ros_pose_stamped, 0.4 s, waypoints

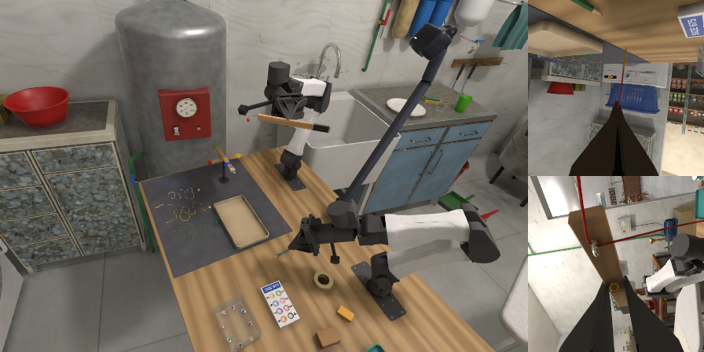R 279 -49 458, 2 100 0, 4 0 -100, 17. L 301 126 114, 73 -52 -44, 61 79 8, 0. Camera 665 566 854, -37 -68 -64, -91 41 8
right_pose: {position: {x: 0.2789, y: -0.0489, z: 0.4582}, orientation: {x: -0.707, y: -0.008, z: -0.021, w: 0.706}}
right_gripper: {position: 0.0167}
left_pose: {position: {x: 0.3012, y: 0.1256, z: 0.1137}, orientation: {x: 0.296, y: 0.796, z: -0.138, w: 0.510}}
left_gripper: {position: 0.0000}

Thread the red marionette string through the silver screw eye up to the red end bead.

right_pose: {position: {x: 0.2794, y: -0.0500, z: 0.4804}, orientation: {x: -0.708, y: -0.007, z: -0.020, w: 0.706}}
right_gripper: {position: 0.0067}
